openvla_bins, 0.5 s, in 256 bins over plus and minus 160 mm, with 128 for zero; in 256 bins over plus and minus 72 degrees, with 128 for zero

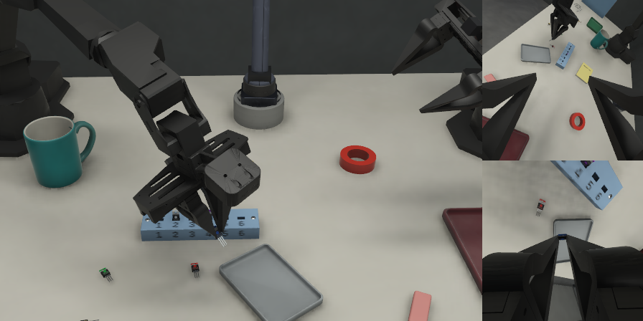R -32 87 698, 28 79 55, 72 -55 42, 10. L 220 -92 689, -79 55 27, -37 -78 52, 66. Camera 1333, 0 -82 -57

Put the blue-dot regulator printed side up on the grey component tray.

168 149 125 88 114 79 22 128 128 128 128 128 128 255
